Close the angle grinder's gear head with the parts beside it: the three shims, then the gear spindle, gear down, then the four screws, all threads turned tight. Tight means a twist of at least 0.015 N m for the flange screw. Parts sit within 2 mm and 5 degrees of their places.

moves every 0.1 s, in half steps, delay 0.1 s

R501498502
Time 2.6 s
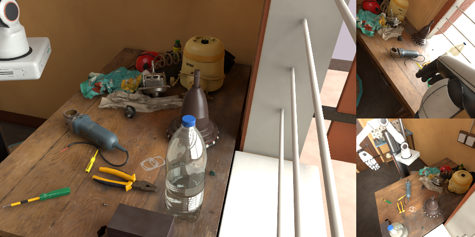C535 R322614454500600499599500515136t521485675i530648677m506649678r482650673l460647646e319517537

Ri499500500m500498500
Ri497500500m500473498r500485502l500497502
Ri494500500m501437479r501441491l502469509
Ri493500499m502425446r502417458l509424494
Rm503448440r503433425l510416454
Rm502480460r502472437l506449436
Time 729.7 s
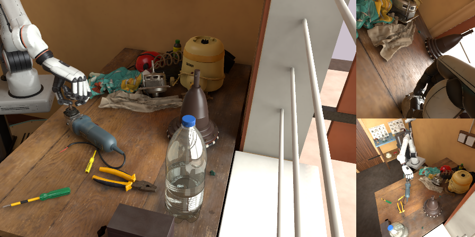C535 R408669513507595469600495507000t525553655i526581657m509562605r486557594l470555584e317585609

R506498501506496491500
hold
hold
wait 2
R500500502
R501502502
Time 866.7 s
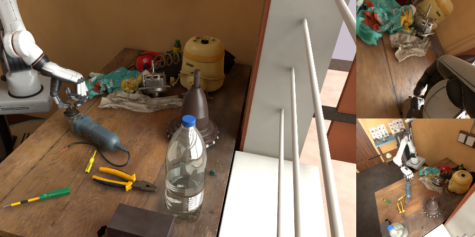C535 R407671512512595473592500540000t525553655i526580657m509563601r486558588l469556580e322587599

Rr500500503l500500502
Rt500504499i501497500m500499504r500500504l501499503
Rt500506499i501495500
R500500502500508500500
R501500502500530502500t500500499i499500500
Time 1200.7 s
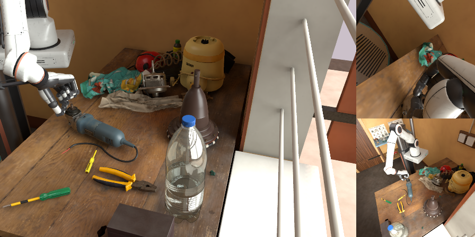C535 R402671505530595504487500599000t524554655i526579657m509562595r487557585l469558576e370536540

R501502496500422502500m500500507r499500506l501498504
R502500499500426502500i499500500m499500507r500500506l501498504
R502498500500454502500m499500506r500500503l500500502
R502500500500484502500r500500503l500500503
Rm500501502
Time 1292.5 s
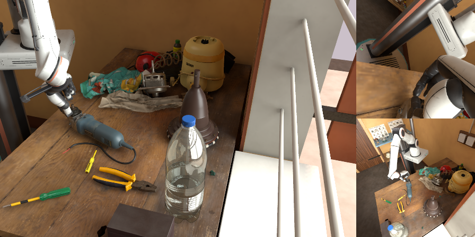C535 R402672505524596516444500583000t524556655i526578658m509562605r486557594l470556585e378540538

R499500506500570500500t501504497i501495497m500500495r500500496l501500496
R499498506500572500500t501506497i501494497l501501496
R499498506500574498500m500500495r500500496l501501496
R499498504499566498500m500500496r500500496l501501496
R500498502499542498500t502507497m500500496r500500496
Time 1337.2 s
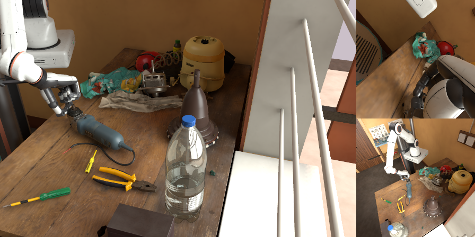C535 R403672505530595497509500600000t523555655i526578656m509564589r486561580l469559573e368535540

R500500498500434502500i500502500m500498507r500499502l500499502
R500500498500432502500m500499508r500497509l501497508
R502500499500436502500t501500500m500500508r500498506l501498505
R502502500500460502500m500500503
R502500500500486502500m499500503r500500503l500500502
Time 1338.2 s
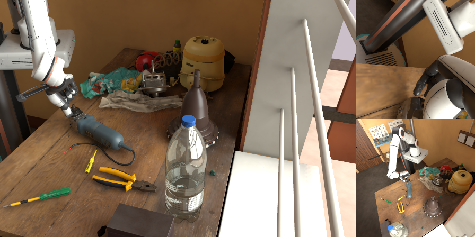C535 R403672505526596514450500586000t524553654i526580657m509562602r486558591l469556582e378540538

R500498502500502500500r500499502
R500498502500518500500t500504500i500495500m500500502
R499498504500544500500t500500499i500499499
R499500504500560500500t501502498i501497498m500500499r500500498l500501498
R501500504500568500500t501504497i501495497m500499495r500500496l501500496
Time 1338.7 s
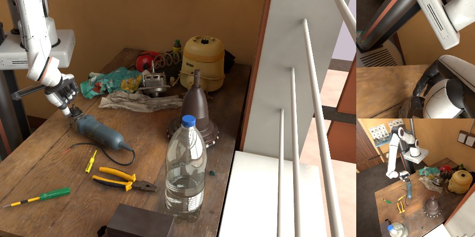C535 R403672505528596508470500596000t524555655i526578657m509562605r486557594l470555585e373538538

R501498504500568498500r500500496l501501496
R501498504499568498500t502506498i501495498m500500495r500500496l501501496
R499498504499552498500m500500495r500500496l501501496
R500498502500524498500t502506497r500501496
Ri500495498m500500496r500501496l500501497
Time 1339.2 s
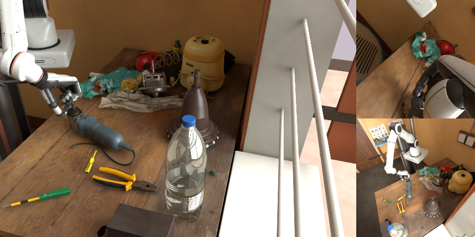C535 R404672504528596492526500597000t524556655i527577656m509561597r486557587l470557578e365532542

Rm500500496r500501496l500501497
hold
Rt501503499i501497499m500500499r500500499
R501500502498498500500t500501500i501500500m500500502r500500502l500499502
R500500500498482500500t500499500i500501500
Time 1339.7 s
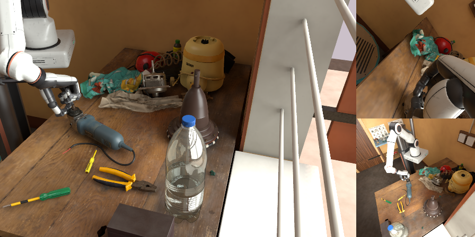C535 R404672504528596493526500597000t524556655i527577657m509561593r486558583l470558575e365532542

R500500500500458500500t500498500i500502500m500500502
R500500498502442500500
R500500498500436502500i500502500m500500503r500500502l501500502
R500500498500436502500i499501500m500500506r500500503l500500502
R502500500500436502500m500500507l500500502
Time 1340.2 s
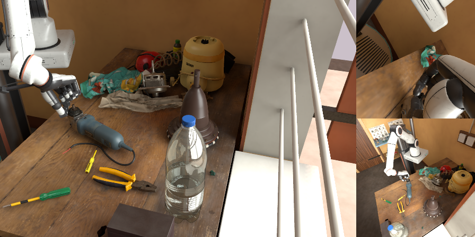C535 R404672504530595505481501598000t524554655i527580657m509561597r486558586l470557578e373538538

R502500500500450502500m499501505r499500503l500500502
R500500500501476502500m499500503r499500503l500500502
Rm500501503r500500503l500500502
R500500502r500500503l500500502
Rr500500503l501500502
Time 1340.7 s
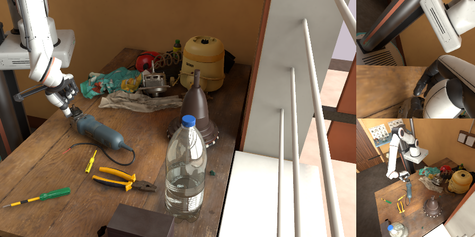C535 R403672504526595514454500589000t524554655i526580657m509561604r486558591l469557581e377540538

Rl501500502
Rt500503500i500497500r500499502l501499502
Rt500505500i500495500
R500498502498506500500
R499498504498530500500t500500499i500499499
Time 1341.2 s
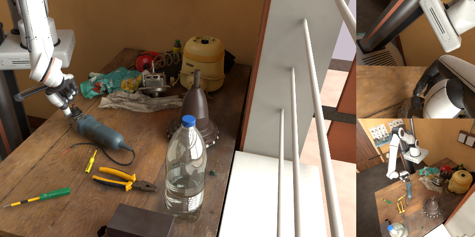C535 R403672505526596513455500589000t524556655i526578658m509562605r486557594l470556584e377539538

R499500504500552500500t501502498i501497498m500500499r500501498l500500499
R499500504500562500500t501504497i501495497m500499495r500500496l501500496
R499498504500566500500t501506497i501494497r500500496
R501498504499566498500m500500495r500500496l501501496
R501498504499560498500t502506497m500500495r500500496l501501496
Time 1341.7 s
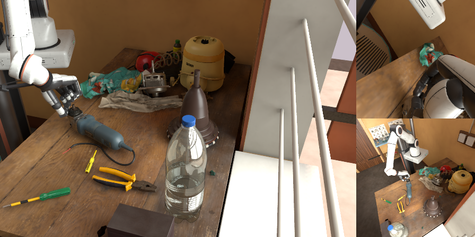C535 R404672504528596497511500599000t523556654i526577656m509561600r486557590l470556580e368534540

R499498504500538498500i501495498r500500496
Rm500500496r500501496l500501497
Rm500500496r500501496l500501497
hold
Rt501505498i500497499m500500498r500500498l500500498
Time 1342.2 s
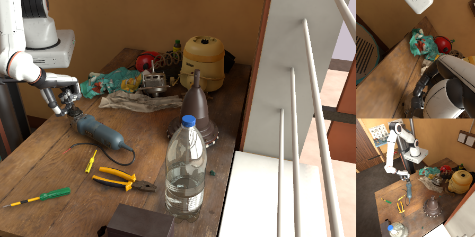C535 R404672504528596492527500596000t523556655i527577656m509562593r486558583l470558575e365532542

R500500502498498500500t500502499i500499499m500500501r500500501l500500501
R500500502498492500500t500499500i500501500m500500502r500500502
R500500500500472500500t500498500
R500498500500452500500i500502500
R500498498500440500500t501498500m500500503r500500503l500499502
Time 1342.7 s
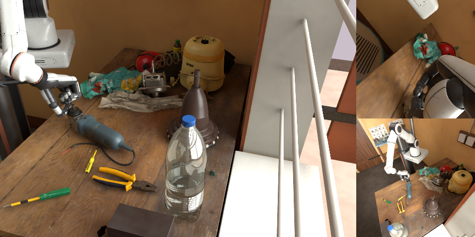C535 R403672504530595497507501600000t523554655i526579656m510561594r486557585l469558576e368534540

R500500498502438500500t501499500m500500507r499501505l500500504
R500500498501440502500m499500507r499501505l500500504
R502500499500444502500m499501507r500500503l500500504
R502500500500464502500m500500503r500500503
Rm500500503r500500503l500500502
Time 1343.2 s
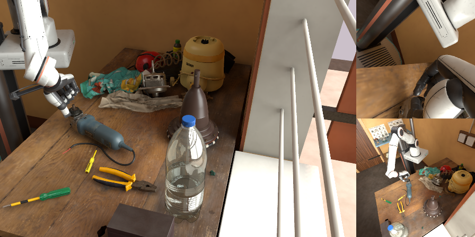C535 R404672505527595512458500591000t524553655i526580656m509562604r486558591l469557582e376539538

Rr500500502l501499502
Rr500499502
Rt501503500i500498500l501499502
Rt500505500i500496501
R500498502500506500500t500505500i500495500
R499498504500528500500t500500499i500500499
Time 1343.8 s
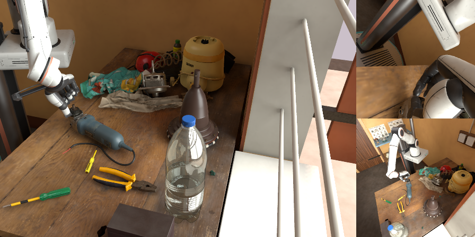C535 R403672505527596512459500591000t524556655i526578658m509561605r486557594l470556585e376539538

R499500504498550500500t501502498i501498498m500501499r500500498l500500499
R499500504498560500500t501504497i501495497m500500496r500500496l500500496
R499498506500562500500t501505497m500500495r500500496l501500496
R499498504500562498500m500500495r500500496l501501496
R501498504500558498500t502506497m500500495r500500496l501501496
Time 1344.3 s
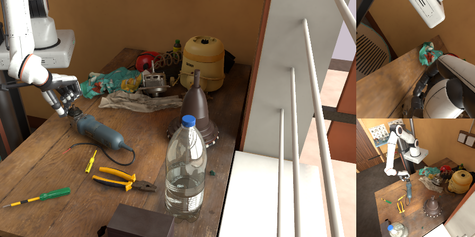C535 R404672504528596497512500599000t524555654i527577656m509562600r486557590l470556580e368534540

R499498504499536498500m500500496r500500496
R500498502499512498500m500500496r500501496l500501497
Rm500500496r500501496l500501497
Rm500500496r500501496l500501497
Rt501505498i500496498
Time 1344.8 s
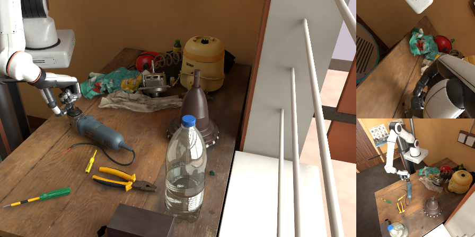C535 R404672504528596492528500596000t524556654i527577656m509562593r486558583l470558575e365532542

R500498502500498500500t500502499i500499499m500500501r500500501l500500501
R500498502500492500500t500499500i500501500m500500503r500500503
R500500500500472500500t500498500
R500500500500450500500i500502500r500500501
R500500498500440500500m500500503r500500503l501498503
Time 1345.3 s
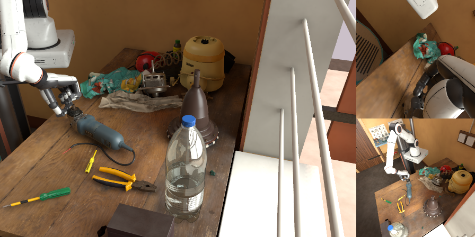C535 R403672504530595498507500600000t524554655i526579656m509562595r486558585l469558576e368535540

R500500498500438502500m500498505r500498504l501498504
R500500498500436502500m500498505r500498504l501498504
R502500500500442502500m500499505r499500503l500499503
R502500500501466502500r500500503l500500503
R502498500500488502500m500501503l500500503
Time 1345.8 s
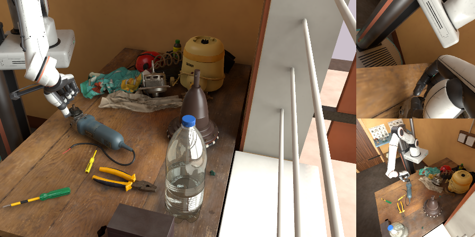C535 R404672505527595512458500591000t524554655i526580656m509560602r486556591l470555582e376539538

Rr500501502
Rm500501502r499501502l500500502
R500500502t501503500i500498500m499502502
R500500502500502500500t500505500i500495500
R499498504500508500500m500501501
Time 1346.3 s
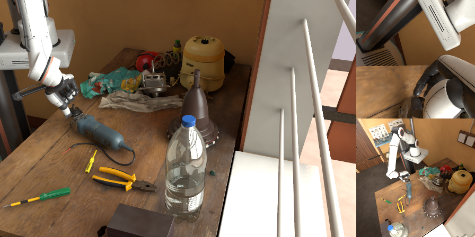C535 R404672504527596512457500590000t524556655i526578657m509562605r486557593l469555585e376539538

R499498504500528500500t500499500i500498500
R499500504500550500500t501502498i501498498m500500499l501500499
R499500504500560500500t501504497i501496497m500500496r500501496l501501496
R499498506500562498500t501506497i501495497m500500495r500500496
R499498506500562498500m500500495r500500496l501501496
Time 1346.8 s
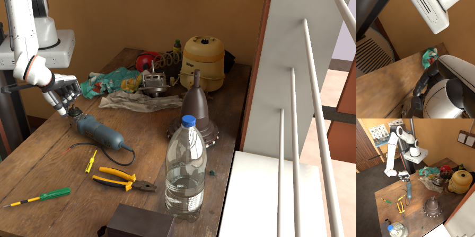C535 R404672504529596500500500600000t524556655i527578656m509562601r486557590l470556581e369536540

R499498504500558498500m500500496r500500496l501501497
R499498504498536500500t502506497m500500496r500501496l501501497
R500498502498512500500m500500496r500501496l500501497
Rm500500496r500501496l500501497
R500498502500500498500m500500496r500501496l500501497
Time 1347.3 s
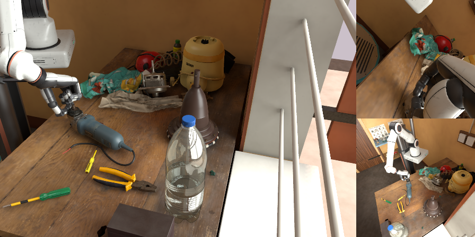C535 R404672504527596492528500596000t523556655i527577656m509562594r486558584l470558576e365532542

Rm500500496r500501496l500501497
hold
Rt501505498i500496499m500501498r500501499
R500500502500498500500t500502499i500499499m500500501r500500501l500500501
R500500502500492500500t500499500i500501500m500500502
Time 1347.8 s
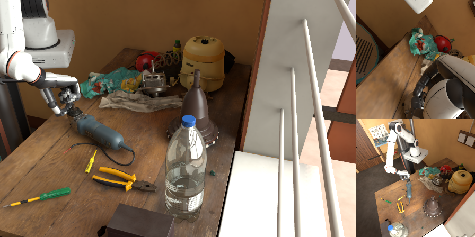C535 R403672504528596492528500596000t523556655i526577656m509563590r486559581l469559574e365532542

R500500500500472500500i500502500
R500498500500450500500t500498500
R500498498500438500500m500500502r500499502l501499501
R502500499500436500500t501499500i500501500m500501505r500499506l500499502
R502500499500436502500m500500506l501498506
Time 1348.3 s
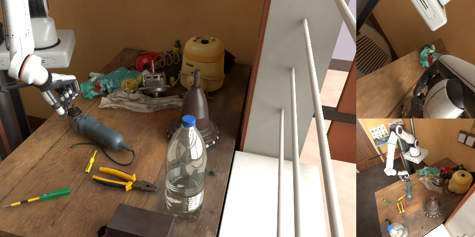C535 R404672505530595505483500599000t523554655i526580657m509562594r486557584l469558576e372537539

R500500498500442502500m500501506r500498504l500499505
R502500500500464502500m499501505r500498504l500500504
Rm500500503r500500503l500500502
R500500502500498502500m500500503r500500503l500500502
Rm500500503r500501502
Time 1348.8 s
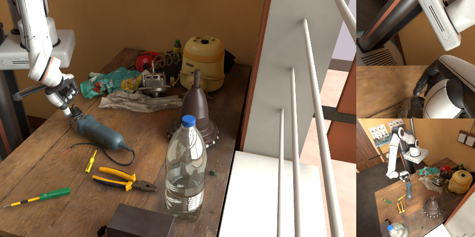C535 R404672505526596513456500590000t524554655i526580657m509563602r486556591l469557582e377539538

Rt500503500i500497500m500499504r499501503l501498503
R500498502500502500500t500505500i500495500
R500498502500508500500i500495500
R500498502500528500500t500500499i500499500
R499500504500550500500t501502498i501497498m500500498r500500498l500500499
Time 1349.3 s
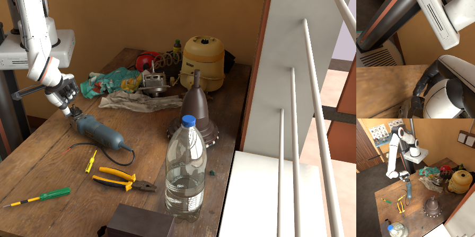C535 R404672505527596510465500594000t524556655i526578657m509562606r486557594l470555585e375539538

R499500504500562500500t501504497i501495497m500499495r500500496l501500496
R501498504498564500500t502506497i501495497r500500496l501501496
R501498504499566498500m500500495r500500496l502501496
R499498506500560498500m500500495r500500496l501501496
R497498503500536498500m500500495r500501496
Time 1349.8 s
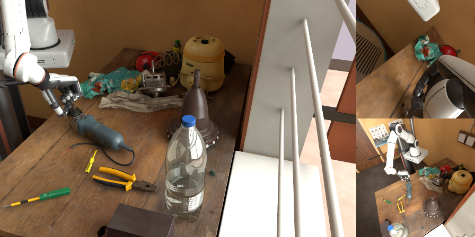C535 R404672504527596493524500597000t524555655i527577656m509561598r486557588l470556579e366533542

Rm500500496r500501496l500501497
Rm500500496r500501496l500501497
Rm500500496r500501496l500501497
Rt501505498i500496498
Rt500502499i500499499m500500501r500500501l500500501
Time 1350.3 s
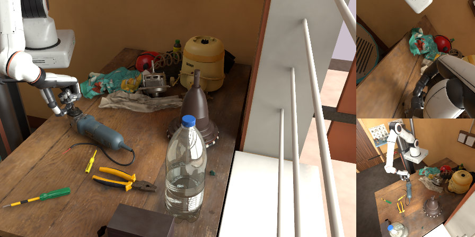C535 R404672504528596492528500596000t524556655i526577656m509561592r486558582l469558574e365532542

R500500502500494500500t500499500i500501500m500500503r500499503
R500500500500470500500t500498500
R500498500500448500500i500502500r500500501
R502498499500438500500m500500503r500500503l501499503
R502500499500436500500t501499500m500500507r500501505l501498505
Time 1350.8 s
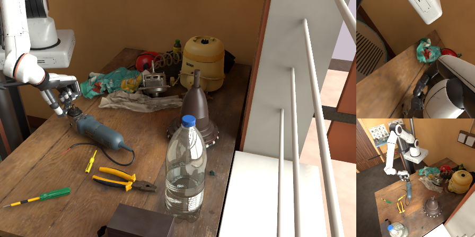C535 R404672504530595501496500600000t523554655i526579656m509561595r486557586l469557577e370536539

R500500498500434502500r500500506l501498505
R500500500500440502500m499501506r499501504l501498504
R502500500500462502500i499500500m499500503r500500503l500500503
Rm500500503r500500503l500500502
Rm500501502
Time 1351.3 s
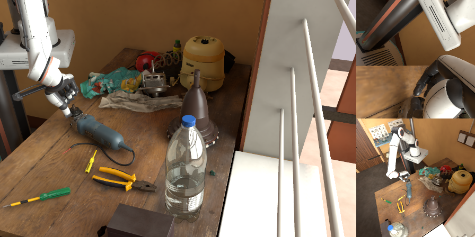C535 R403672504527596513455501589000t524553655i526580656m509561603r486557593l470555584e377539538

Rm500501502l500500501
Rt500503500i500498500
R500498502500502500500t500505500i500495500
R500498502500508500500i501495500
R499498504500530500500t500499500i501495500
R499500506500552500500t500501498i500498498r500500499l501500499
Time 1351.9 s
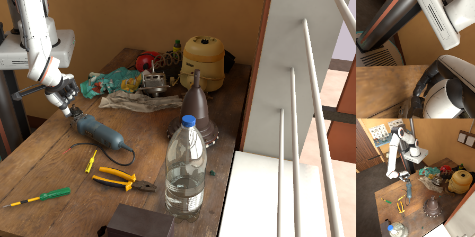C535 R404672505527596510465500594000t524556655i526577657m509562605r486557594l469555585e375539538

R499500504500562500500t501504498i500497498m500500497r500500496l501501497
R501500504500564500500i500498498m500499495l501501496
R501498504500566498500t502506498i501497499m500500495r500500496l501500496
R501498506499560498500i501496498m500500495r500500496l500500497
R499498504499536498500t502507497i501495498m500500496r500500496l500501497
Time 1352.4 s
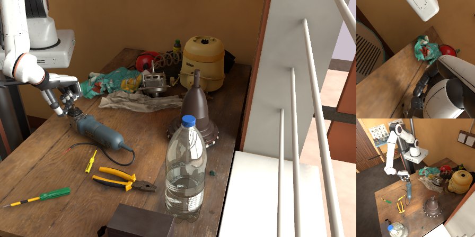C535 R404672504528596493524500597000t523555655i527577656m509562599r486557588l470556579e366533542

Rm500500496r500501496l500501497
R500500502500502498500i501494497m500500496r500501496l501501497
R500500502500500500500m500500496r499501496l500501497
Rm500500496r499501496l500501497
Rt501505498i500496498r500501498
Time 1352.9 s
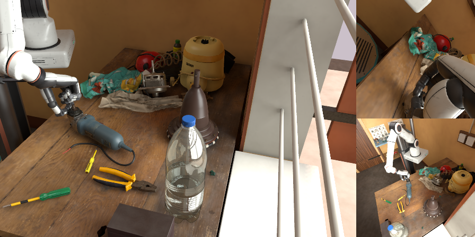C535 R404672504528596491530500596000t524556655i527577657m509562592r486558582l469558574e365532542

R500500502500498500500t500502499i500498499m500500501r500500501l501500501
R500500502500492500500t500499500i500501500m500500503r501499502
R500500500500470500500t500498500
R500500498500448500500t500497500i500502500r500500501
R500500498500436500500i500502500m500500503r500500503l500499502
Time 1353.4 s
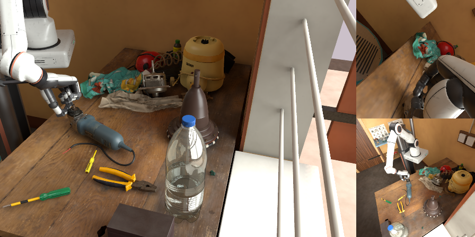C535 R404672504529596497508500600000t523554655i526579657m509562594r487558584l470558575e368535540

R500500498500434500500t501499500r499499503
R502500499500434500500m500501505r499499503l500499502
R502500499500438502500m500502505r499500503l500499502
R502498500499462504500i499500500m499502505r500500503l500499502
Rm499500503r500500503l500500502
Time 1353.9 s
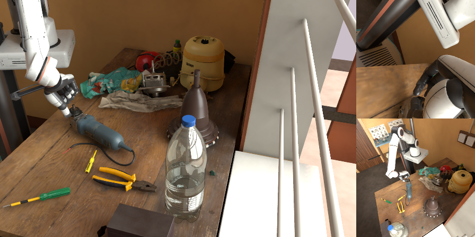C535 R404672505527596513456501590000t524553655i526580657m509563601r486557588l469556579e377539538

R500500502m500500502r500500503l500500502
R500500502500500500500m500499502r500500503l501500502
Rm500500502r500500503l501500502
Rm500499502l501500502
Rt500503500i500497500m500500502r500500502l500499503
R500498502500502500500t500505500i500495500
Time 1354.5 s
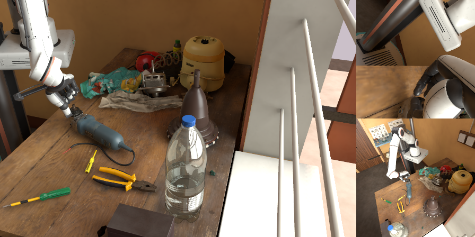C535 R404672505526596513455500589000t524554655i526580657m509562605r486557594l470556583e377539538

R500498502500508500500t500505500i501495500
R499500504500530500500t500500499i500498500
R499500504500552500500t501502498i501497498m500500499r500501499l501501499
R499500504500564500500t501504497i501495497m500500496r500500496l501501497
R501500504500566500500t501506497i501494497m500500495r500500496l501501496
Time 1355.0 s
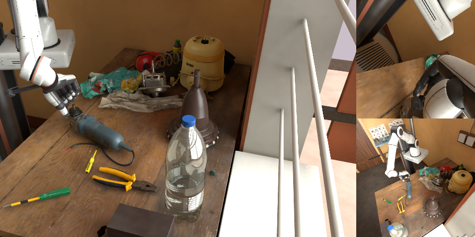C535 R404672504528596503488500599000t524555655i527577657m509562603r486557593l470556583e371537539

R501498504499566498500m500500495r500500496l501501496
R499498504499562498500m500500495r500500496l501501496
R499498504500538498500t502506497m500500496r500500496
R500498502500514498500m500500496r500501496l500501497
Rm500500496r500501496l500501497
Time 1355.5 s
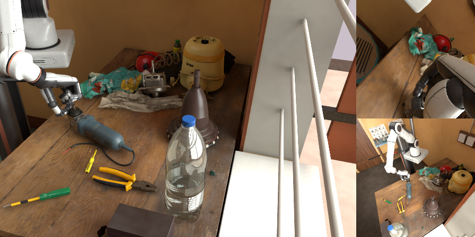C535 R404672504527596491531500595000t523555655i526577657m509562596r486557586l470557577e365532542

Rm500500496r500501496l500501497
Rt502505497i501496498
R500500502500498500500t500502499i500499499m500500501r500500501l500500501
R500500502500492500500t500499500i500501500m500500503r500500503
R500500500500472500500t500498500
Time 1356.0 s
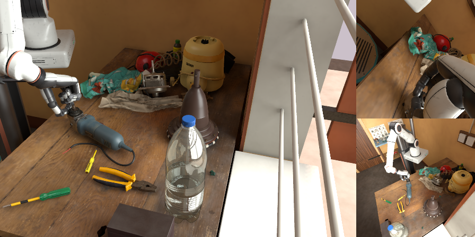C535 R404672504528596492528500596000t523555655i526577656m509562594r487558584l470558576e365532542

R500500500500450500500t500497500i500502500r500500501
R500500498500438500500t500499500i499502500m500500502r500499502l500499502
R500500498500438500500t501500500m500499504r500500503
R500500498500438502500m500498505r499500503l500500504
R500500500500440502500m500498505r499500503l500500504
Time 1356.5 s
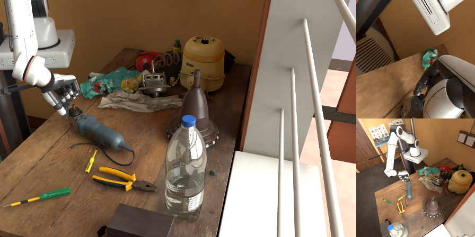C535 R404672504529595507474500597000t524553655i526580657m509561599r486557588l469557579e373538538

R502498500500462502500m500500503r500500503l500500502
Rm499500503r500500503l500500502
Rm499501503r500500503
Rr500500503l500499502
Rt500503500i500497500m500502503l501498503
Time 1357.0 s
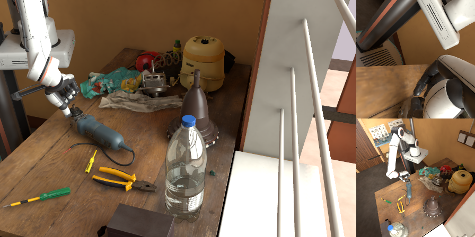C535 R404672505527596512459500591000t524553655i526580657m509560603r486557593l469557582e376539538

R500500502500502500500t501505500i501495500
R500500502500508500500i501495500
R499500504500528500500t500500499i500499499
R499500506500550500500t500502498i500497498m500500498r500500498l500500498
R499500506500562500500t501505497i500495497m500499495r500500496l501500496
